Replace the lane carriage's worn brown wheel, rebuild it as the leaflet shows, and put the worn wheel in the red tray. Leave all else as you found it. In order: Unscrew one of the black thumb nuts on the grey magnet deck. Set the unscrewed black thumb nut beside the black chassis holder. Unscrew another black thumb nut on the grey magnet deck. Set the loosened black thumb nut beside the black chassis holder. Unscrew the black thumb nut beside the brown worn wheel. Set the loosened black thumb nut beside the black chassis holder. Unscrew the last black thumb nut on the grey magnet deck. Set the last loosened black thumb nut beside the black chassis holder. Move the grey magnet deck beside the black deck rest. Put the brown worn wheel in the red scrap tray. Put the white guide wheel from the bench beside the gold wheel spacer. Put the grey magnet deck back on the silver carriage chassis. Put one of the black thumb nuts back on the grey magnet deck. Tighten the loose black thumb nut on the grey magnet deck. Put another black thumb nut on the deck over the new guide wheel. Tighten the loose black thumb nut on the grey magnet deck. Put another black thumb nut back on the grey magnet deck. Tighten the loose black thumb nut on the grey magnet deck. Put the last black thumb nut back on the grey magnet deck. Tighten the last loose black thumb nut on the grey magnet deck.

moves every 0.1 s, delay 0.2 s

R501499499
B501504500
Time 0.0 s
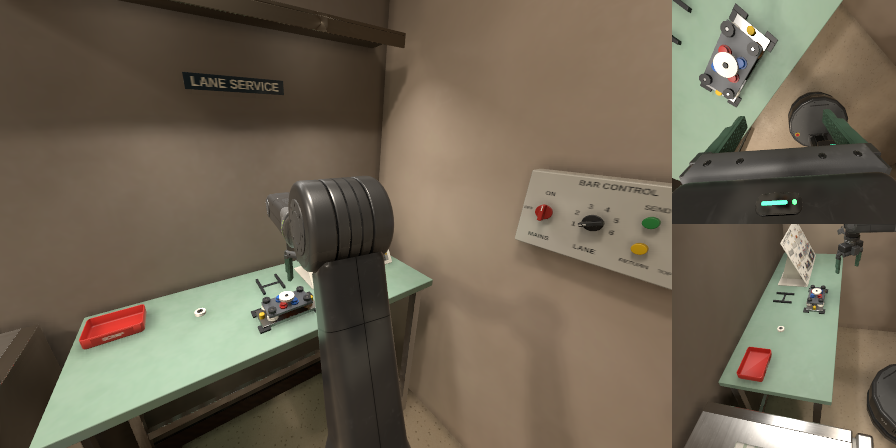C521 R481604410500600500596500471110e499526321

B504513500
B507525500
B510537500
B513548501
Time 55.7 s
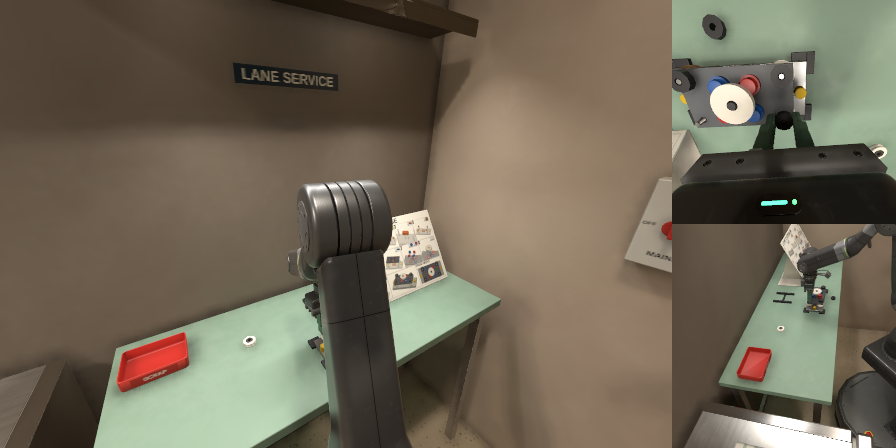C521 R493640403500600500417500444024e501528327

R501499499500442500500
R501499499500441500500
R501499499500442500500
R501499499500442500500
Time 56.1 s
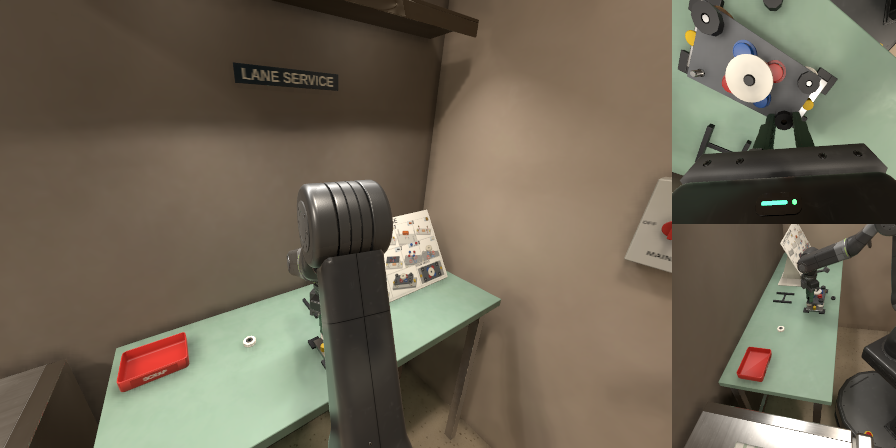C521 R493640403500600500481500402024e501528327

R501499499500441500500
R501499499501441500500
R501499499501441500500
R501499499500441500500
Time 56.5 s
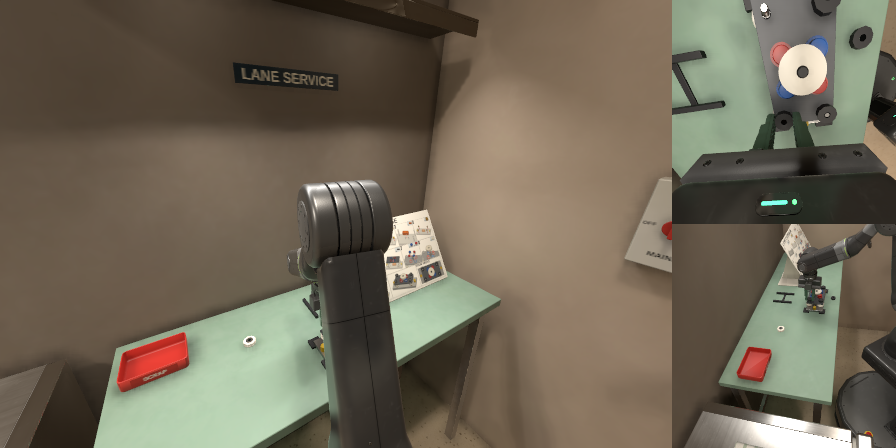C521 R493640403500600500564500424024e501528327

R501499499500441500500
R501499499501441500500
R501499499501441500500
R501499499500442500500
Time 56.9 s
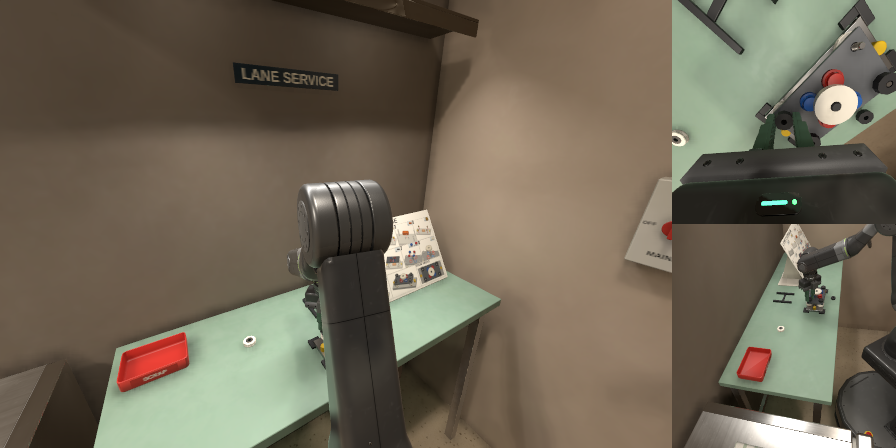C521 R493640403500600500600500502024e501528327

R501499499500442500500
R501499499501441500500
R501499499501441500500
R501499499501441500500
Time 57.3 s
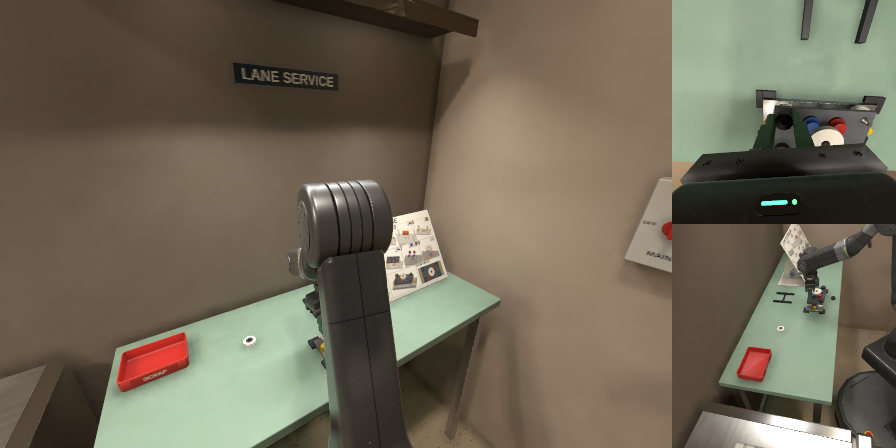C521 R493640403500600500561500579024e501528327

R501499499501441500500
R501499499501441500500
R501499499501441500500
R501499499501441500500
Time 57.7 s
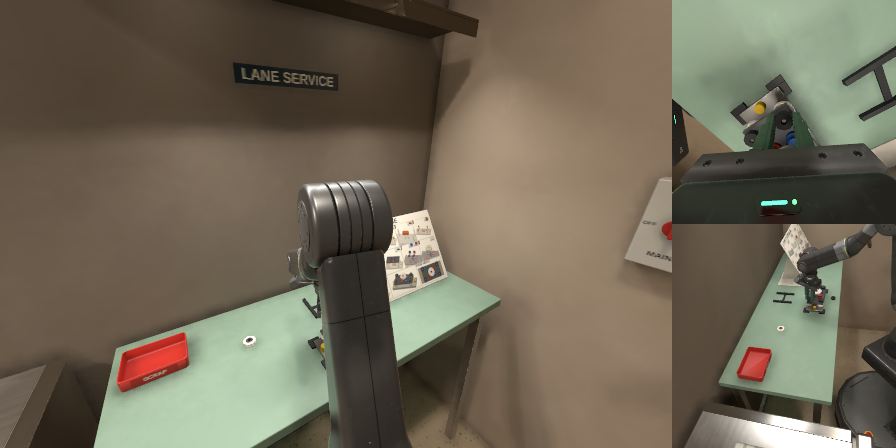C521 R493639403500600499477500597024e501528327

R501499499501441500500
R501499499501441500500
R501499499501442500500
R501499499501446500510
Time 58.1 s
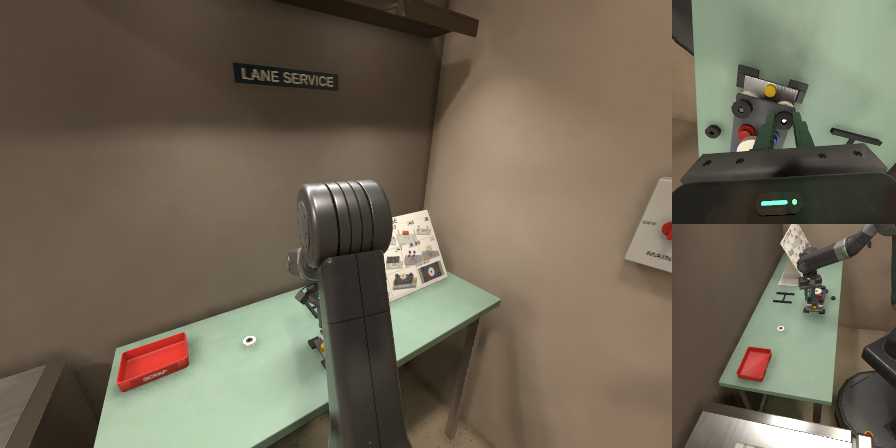C521 R493639403500600500410500543024e501528327

R501499499501465500509
R501499499501486500500
hold
hold
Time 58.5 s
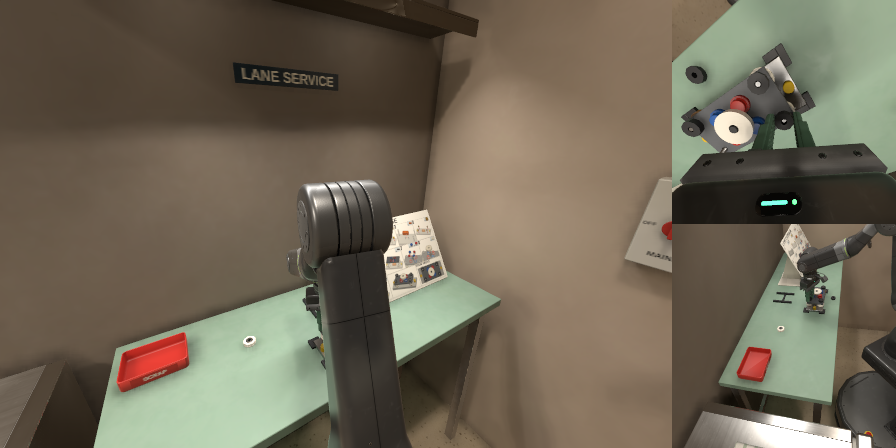C521 R493639403500600500400500490034e501528327

R500500499500500500500
hold
hold
hold
R500499499500525501500
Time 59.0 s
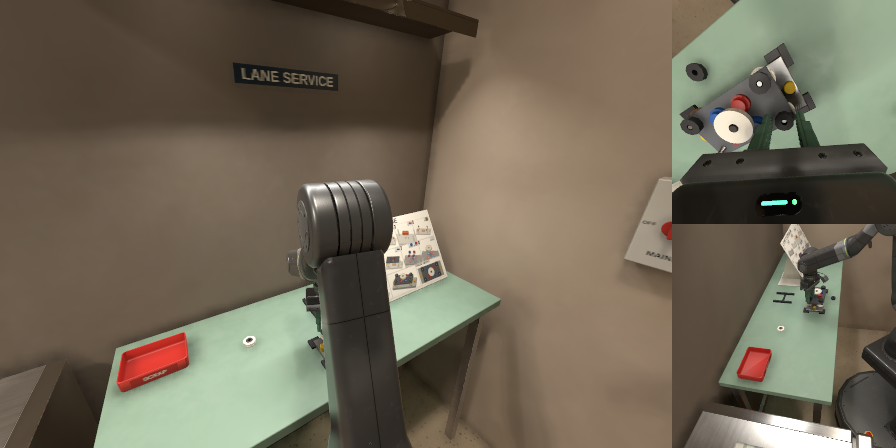C521 R493640403500600500401500490033e501528327

R500499499500549501500
R501499499500558500500
R501499499500559500500
R500499499500559500500
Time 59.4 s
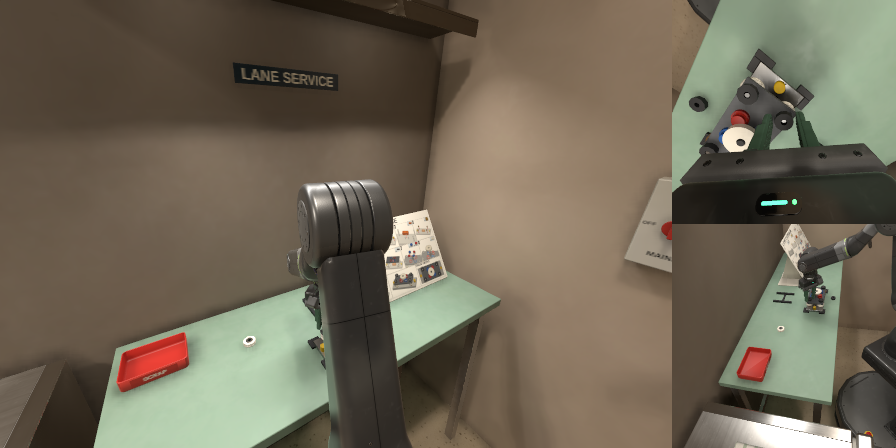C521 R493639403500600500412500547033e501528327

R500499499500559500500
R501500499500559500500
R501500499500559501500
R500499499500558501500
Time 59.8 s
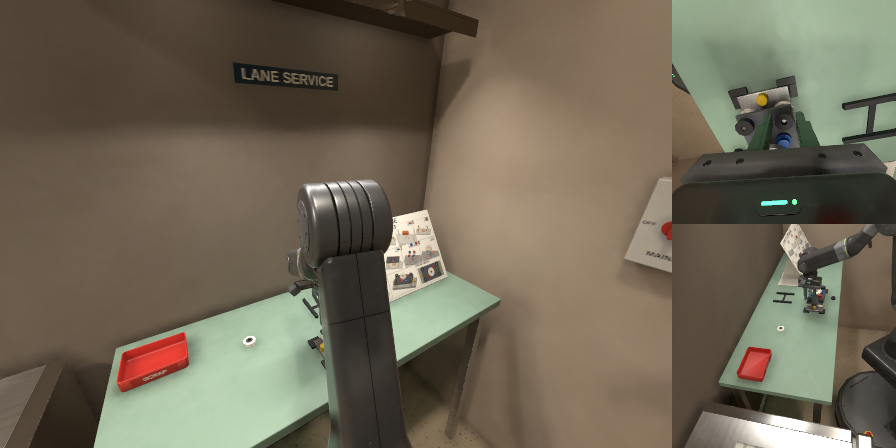C521 R493639403500600500481500598033e501528327

R500499499500558500500
R501499499500559500500
R501499499500559500500
R501499499500559501500
